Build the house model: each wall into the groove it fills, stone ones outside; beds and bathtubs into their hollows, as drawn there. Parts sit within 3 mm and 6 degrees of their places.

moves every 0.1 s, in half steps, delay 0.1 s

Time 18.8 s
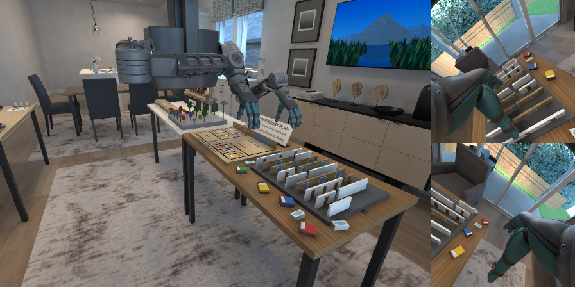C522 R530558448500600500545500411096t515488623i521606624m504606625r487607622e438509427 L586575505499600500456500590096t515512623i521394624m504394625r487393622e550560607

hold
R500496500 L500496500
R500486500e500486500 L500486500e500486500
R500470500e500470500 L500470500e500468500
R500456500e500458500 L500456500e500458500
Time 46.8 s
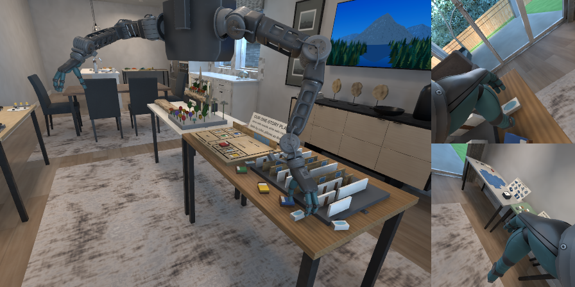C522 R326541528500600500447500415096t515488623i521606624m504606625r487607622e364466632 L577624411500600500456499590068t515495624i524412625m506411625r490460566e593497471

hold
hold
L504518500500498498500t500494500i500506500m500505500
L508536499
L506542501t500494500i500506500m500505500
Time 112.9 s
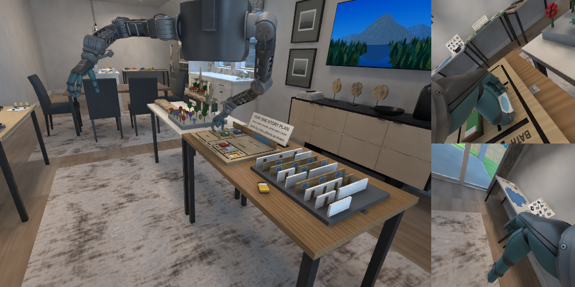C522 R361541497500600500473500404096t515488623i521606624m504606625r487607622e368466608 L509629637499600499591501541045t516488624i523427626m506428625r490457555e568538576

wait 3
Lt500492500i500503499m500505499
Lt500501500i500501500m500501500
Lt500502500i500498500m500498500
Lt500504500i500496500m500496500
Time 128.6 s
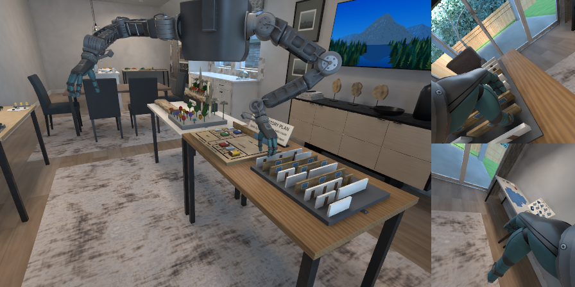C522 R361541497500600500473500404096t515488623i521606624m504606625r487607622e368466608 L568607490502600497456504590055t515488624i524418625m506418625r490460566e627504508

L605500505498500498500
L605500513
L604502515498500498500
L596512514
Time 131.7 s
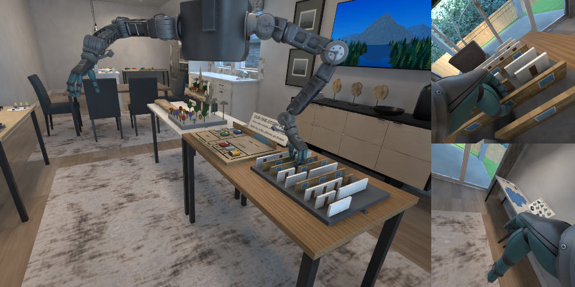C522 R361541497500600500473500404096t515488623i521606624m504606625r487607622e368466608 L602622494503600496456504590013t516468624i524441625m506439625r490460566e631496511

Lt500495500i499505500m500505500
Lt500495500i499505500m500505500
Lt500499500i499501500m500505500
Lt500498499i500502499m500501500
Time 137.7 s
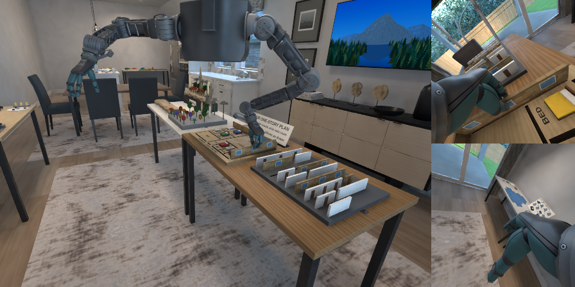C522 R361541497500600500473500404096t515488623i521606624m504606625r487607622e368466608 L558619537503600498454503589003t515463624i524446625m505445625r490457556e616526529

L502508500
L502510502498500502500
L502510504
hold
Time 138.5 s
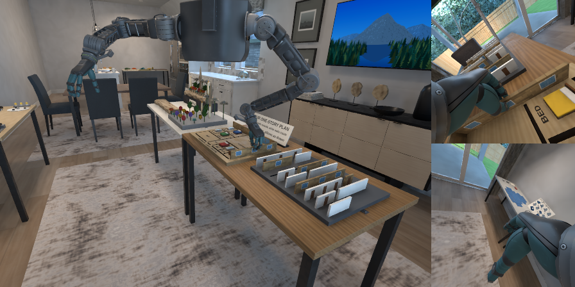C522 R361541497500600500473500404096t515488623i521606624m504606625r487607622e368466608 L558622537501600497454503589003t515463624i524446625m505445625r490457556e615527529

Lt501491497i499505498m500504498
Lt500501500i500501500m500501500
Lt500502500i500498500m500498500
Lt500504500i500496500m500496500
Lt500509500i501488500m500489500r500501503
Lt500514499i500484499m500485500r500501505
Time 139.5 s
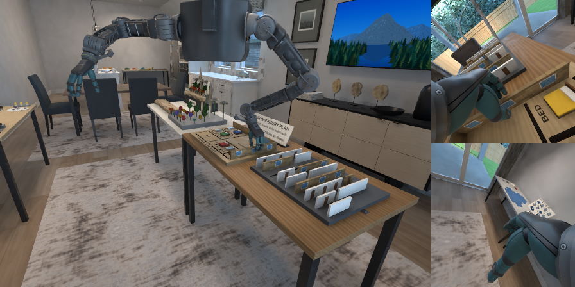C522 R361541497500600500473500404096t515488623i521606624m504606625r487607622e368466608 L559622538501600497454503589035t514478624i523429625m506429626r490459563e615527529

hold
Lr500500501e497500492
L500488498r500500501
L500470498
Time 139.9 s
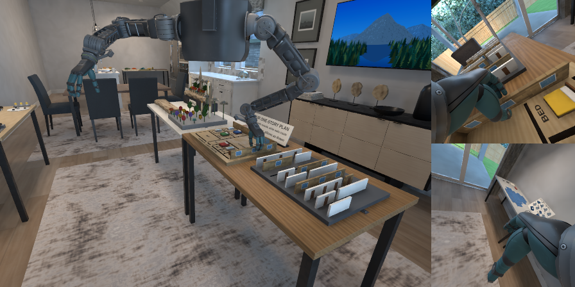C522 R361541497500600500473500404096t515488623i521606624m504606625r487607622e368466608 L559622538501600497454503589034t515478624i523429625m507428625r490460565e615527529

L511450493
L527432484
L549440466
L572464450498502498500
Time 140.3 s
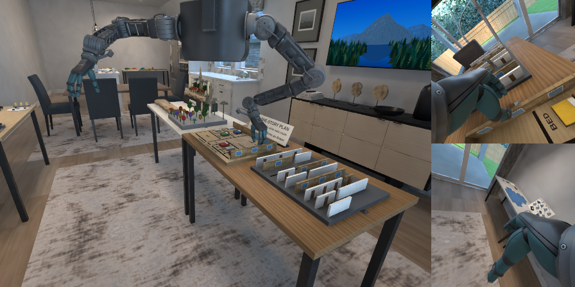C522 R361541497500600500473500404096t515488623i521606624m504606625r487607622e368466608 L562610535501600498454503588034t515478624i523429625m507428625r490460566e620521526

L585488441
L589498436
L582500431500502500500
L573500420
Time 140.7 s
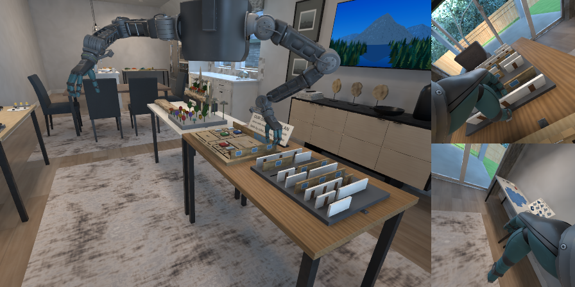C522 R361541497500600500473500404096t515488623i521606624m504606625r487607622e368466608 L583608521502600497454504589034t515478624i523429625m507428625r490460566e631500518

L557500409498502498500
L536500401
L511500395
L493498392500502500500
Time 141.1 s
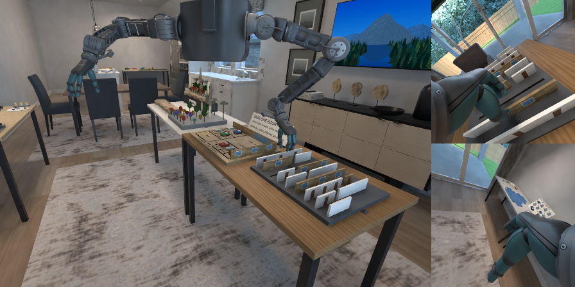C522 R361541497500600500473500404096t515488623i521606624m504606625r487607622e368466608 L591608503503600496455505589034t515478624i523429625m507428625r490460566e633491513

L481500393500502498500
L473500394
L470510402e486522477
L475524418498502500500
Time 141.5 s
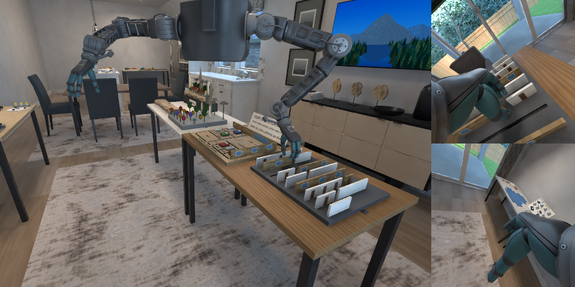C522 R361541497500600500473500404096t515488623i521606624m504606625r487607622e368466608 L587608480503600496456505590034t515478624i523429625m507428625r490460566e632491510

L483530443
L492528477500500500500
L499518494
hold
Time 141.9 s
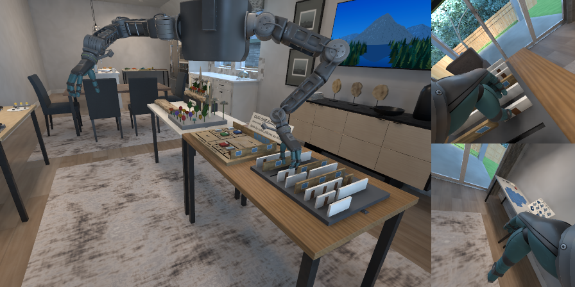C522 R361541497500600500473500404096t515488623i521606624m504606625r487607622e368466608 L584613470503600496456505590034t515478624i523429625m507428625r490460566e629497507

hold
hold
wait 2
L500520500t500495500i500505500m500505500
L500540500
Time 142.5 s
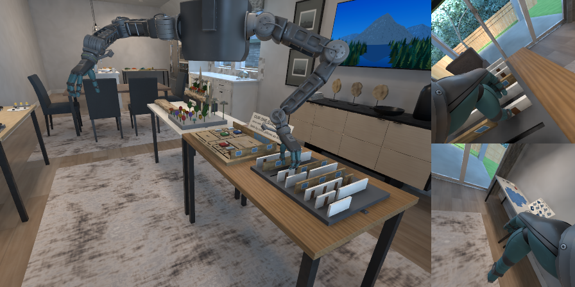C522 R361541497500600500473500404096t515488623i521606624m504606625r487607622e368466608 L584614470503600495456506590034t515478624i523429625m507428625r490460566e629498507

L498544502498500500500i500505500m500505500
L500534502t500496500i500505500m500505500
L500520500t500497500i500505500m500505500
Lt500496500i500505500m500505500
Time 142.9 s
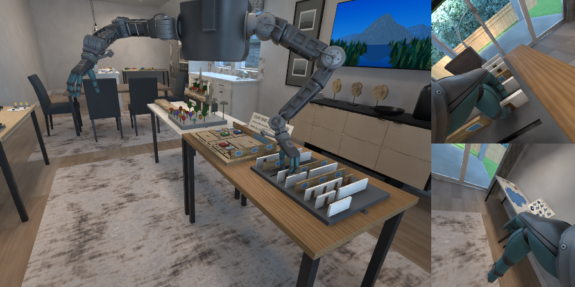C522 R361541497500600500473500404096t515488623i521606624m504606625r487607622e368466608 L584622470503600494456506590023t515473624i523435625m507434625r490460566e626504507

Lt500496500i500505500m500505500
Lt500496500i500505500m500505500
Lt500496500i500506500m500505500
Lt499496500i500506500m500505500
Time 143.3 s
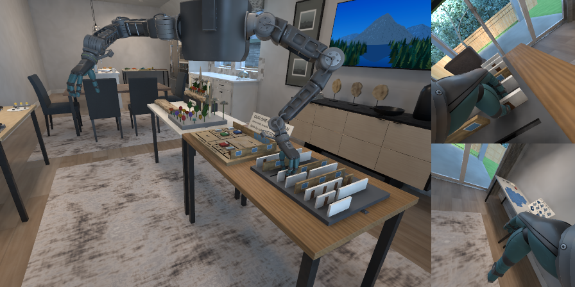C522 R361541497500600500473500404096t515488623i521606624m504606625r487607622e368466608 L584623470503600494456506590013t516468624i523441626m507441625r490460566e626505507

Lt499496500i500506500m500505500
Lt500498500i500503500m500505500
Lt500497499i500503499m500501499
Lt501491497i499505498m499502498r500500499
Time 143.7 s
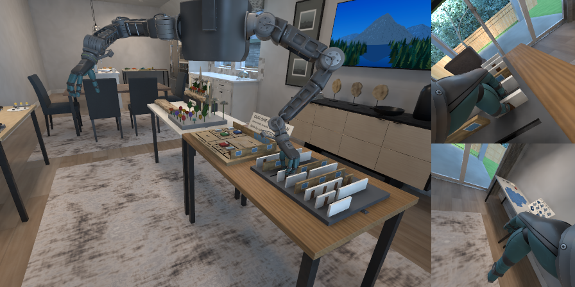C522 R361541497500600500473500404096t515488623i521606624m504606625r487607622e368466608 L584623470503600494456506590006t515466625i524446626m507446626r490460566e626504507

Lt501486495i498507497m499504497r500500497
Lt501485495m499506497
Li498508496r500500497
Lr500500497
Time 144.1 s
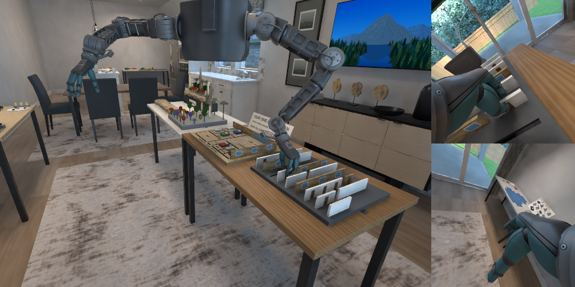C522 R361541497500600500473500404096t515488623i521606624m504606625r487607622e368466608 L584623470503600494456506590004t515464624i523446626m506446625r490460563e626504507

L500496500
L500482500i498508497r500500497
L500462500
L496434502r500499497
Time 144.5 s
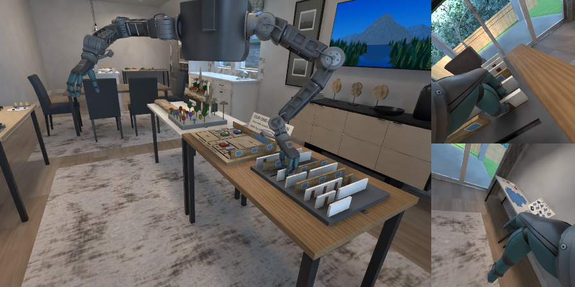C522 R361541497500600500473500404096t515488623i521606624m504606625r487607622e368466608 L584620470503600495456506590004t515464624i524446625m506446625r490460560e627502507

L489412509
L468412525500502500500
L447428541500504500500r500499498
L426458556500512500500
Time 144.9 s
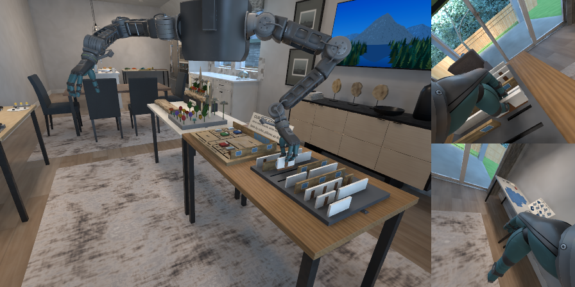C522 R361541497500600500473500404096t515488623i521606624m504606625r487607622e368466608 L581605473504600494457507590003t515464624i523446625m506446625r490459558e631493507

L415484563500520500500e486542499
L409498568500530500500
L409500566500540500500
L412502570500550500500
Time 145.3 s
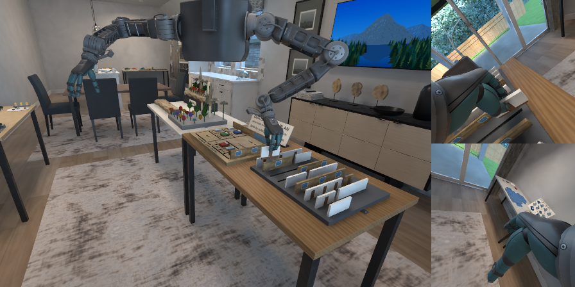C522 R361541497500600500473500404096t515488623i521606624m504606625r487607622e368466608 L564599485503600494470507595003t515464624i523446625m506446625r490458556e629500508

L411502568500556500500
L411500568500558500500
L413500568502556500500
L414500570502556502500e476536498
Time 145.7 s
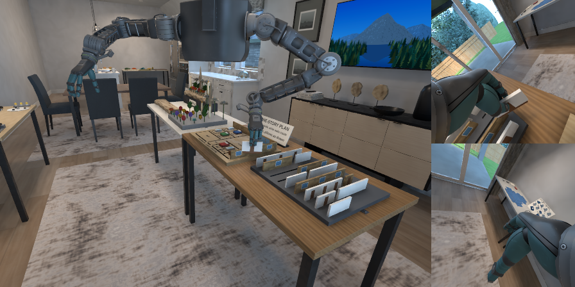C522 R361541497500600500473500404096t515488623i521606624m504606625r487607622e368466608 L543600501501600493514506599003t515464624i523446625m506446625r490458556e624511511

L416500571500558502500e474536496
L420500577500558502500e474536498
L427500582500558500500e472536500
L433500588500558500500
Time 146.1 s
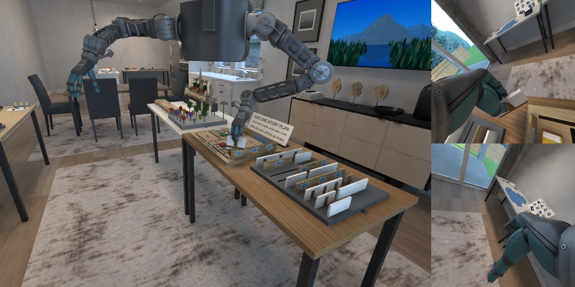C522 R361541497500600500473500404096t515488623i521606624m504606625r487607622e368466608 L525600517498600494553506584003t515464624i523446625m506446625r490458556e618519510

L440500591502558500500
L448500599502556500500
L458498600502556500500e470530499
L469500605502558500500e472526496
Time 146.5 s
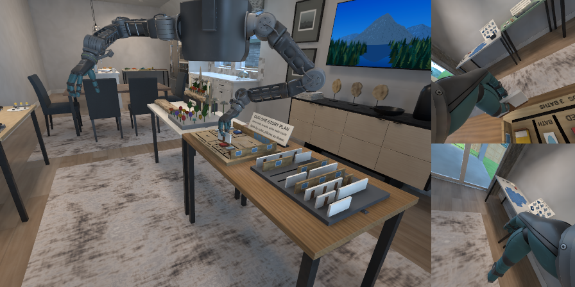C522 R361541497500600500473500404096t515488623i521606624m504606625r487607622e368466608 L514600534496600495580506559003t515464624i523446625m506446625r490458556e613525511

L479500606500558500500e472524496
L491500611502558500500e474522498
L501500612502556500500e474522498
L511500609502556500500e472520496
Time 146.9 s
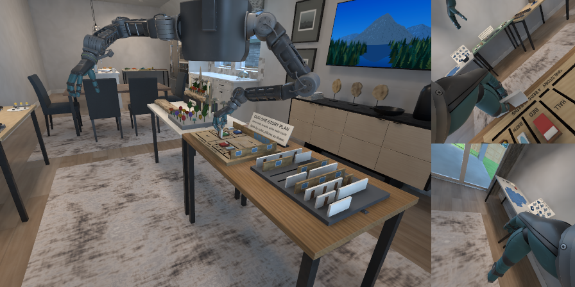C522 R361541497500600500473500404096t515488623i521606624m504606625r487607622e368466608 L509600560495600498599505515003t515464624i523446625m506446625r490458556e605531511

L517498611502558500500e470520497
L527500608502558500500e472520498
L535500605500558500500e483516515
L539500603500558500500e495512531
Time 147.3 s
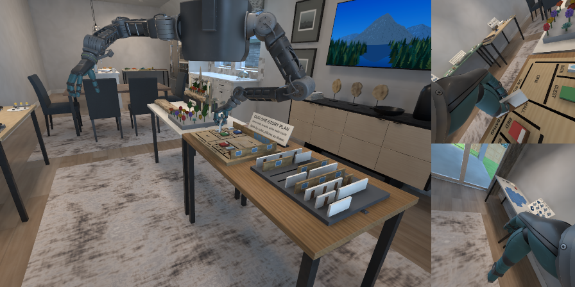C522 R361541497500600500473500404096t515488623i521606624m504606625r487607622e368466608 L513600584494600500596505473003t515464624i523446625m506446625r490458556e600536512

L541500605502558500500e493514535
L543500603502558500500e489516537
L543500601500558500500e488518545
L543498603500556500500e482520550
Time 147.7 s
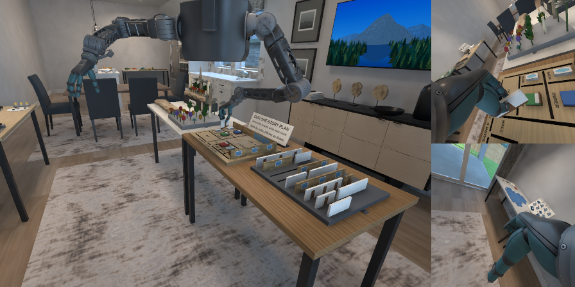C522 R361541497500600500473500404096t515488623i521606624m504606625r487607622e368466608 L521600603495600502580506440003t515464624i523446625m506446625r490458556e599538518

L541498603500552498500e478520554
L541500603500542498500e485512565
L543502603502532500500e492506571
L540508597502522500500e494502567
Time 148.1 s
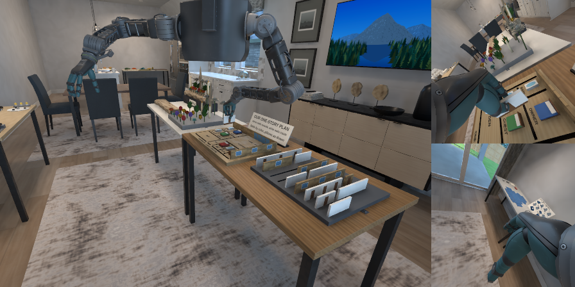C522 R361541497500600500473500404096t515488623i521606624m504606625r487607622e368466608 L530600625497600504553505415003t515464624i523446625m506446625r490458556e595541530

L533514580500512500500e504494568
L520518548500506500500e508492547
L512520519
hold
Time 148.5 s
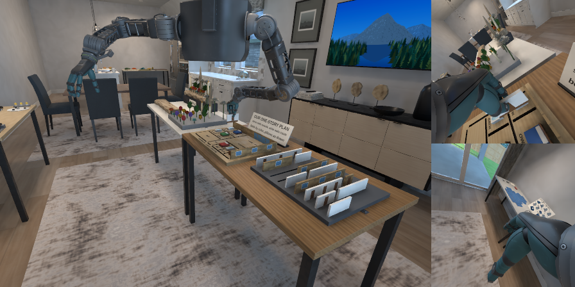C522 R361541498500600500473501404096t515488623i521606624m504606625r487607622e368466608 L537602642497600504543505410003t515464624i523446625m506446625r490458556e596541543

L498504498
hold
hold
hold
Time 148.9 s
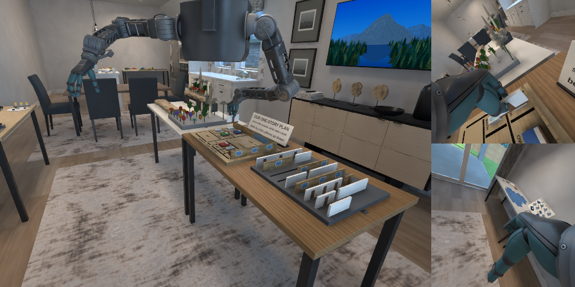C522 R361541497500600500473500404096t515488623i521606624m504606625r487607622e368466608 L537604642497600505543505410003t515464624i523446625m506446625r490458556e595541543

L496502500496496498500
L494506501494494497500
L496510502496496496500
L498516500
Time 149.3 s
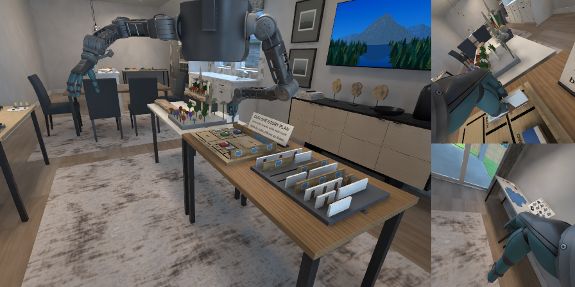C522 R361541497500600500473500404096t515488623i521606624m504606625r487607622e368466608 L536605642499600502545502411003t515464624i523446625m506446625r490458556e595541545

L500528500
L500540500
L500548500
L500546500
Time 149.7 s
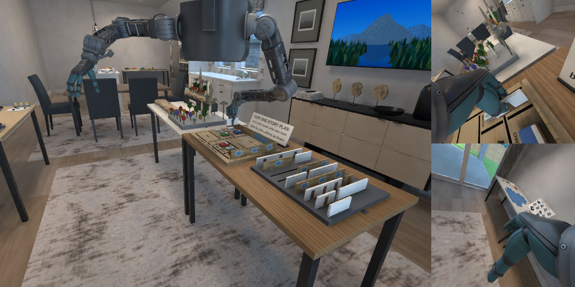C522 R361541497500600500473500404096t515488623i521606624m504606625r487607622e368466608 L536612642499600501545502411003t515464624i523446625m506446625r490458556e594541546

L500532502
L500518502
hold
L500500500
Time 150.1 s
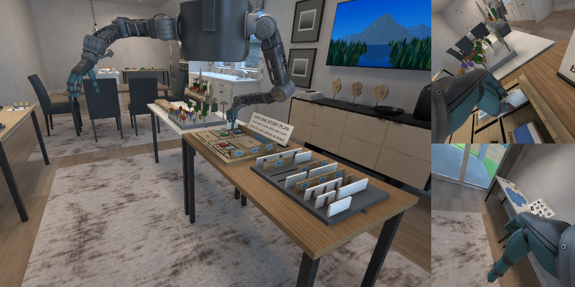C522 R361541497500600500473500404096t515488623i521606624m504606625r487607622e368466608 L536618642499600501545502411003t515464624i523446625m506446625r490458556e591542547

hold
hold
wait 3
L500504500503500494500
L500506500505502490500
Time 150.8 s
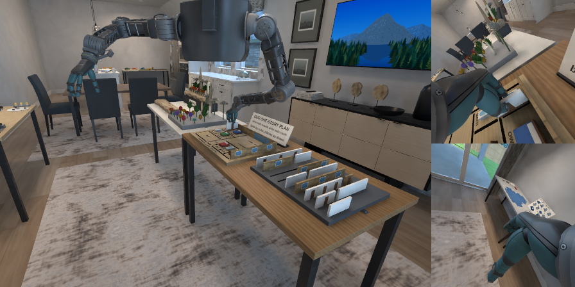C522 R361541497500600500473500404096t515488623i521606624m504606625r487607622e368466608 L536618642500600502545502411003t515464624i523446625m506446625r490458556e591542546

L498508498503502492500
L500510500
L500510498
L498506498
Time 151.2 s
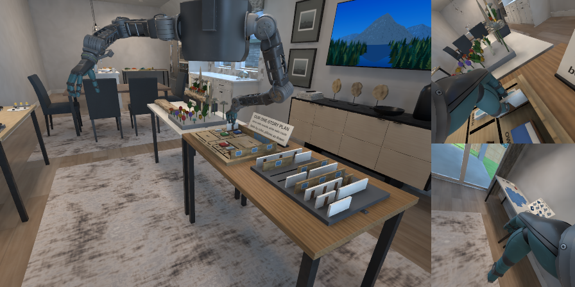C522 R361541497500600500473500404096t515488623i521606624m504606625r487607622e368466608 L536620642504600504545501411003t515464624i523446625m506446625r490458556e589543546

L498506498498500502500
L502510502499500506500
L504512504497500508500
L506510501495500508500
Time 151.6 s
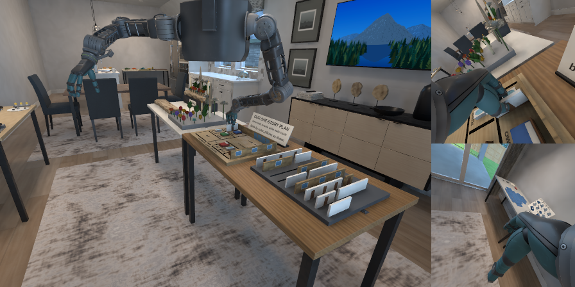C522 R361541497500600500473500404096t515488623i521606624m504606625r487607622e368466608 L536621642501600503545502411003t515464624i523446625m506446625r490458556e589543546

L504506502
hold
hold
hold
hold
